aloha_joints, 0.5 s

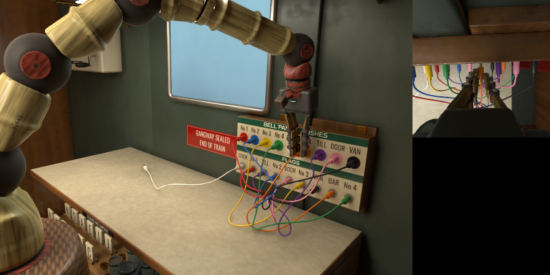R joints 5 29 15 65 5 61 -26, 781 -41 226, 18 6 -98, 33 -94 0, 14. Torso joints 190. Base. Camera 156 -710 486, 43 87 -25, 90 -44 1
[0.084, 0.511, 0.257, 1.138, 0.088, 1.059, -0.460, 0.10, 0.190, 0.000, 0.000, 0.000]

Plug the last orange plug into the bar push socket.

[0.072, 0.572, 0.233, 1.069, 0.090, 1.080, -0.449, 0.00, 0.190, 0.000, 0.000, 0.000]
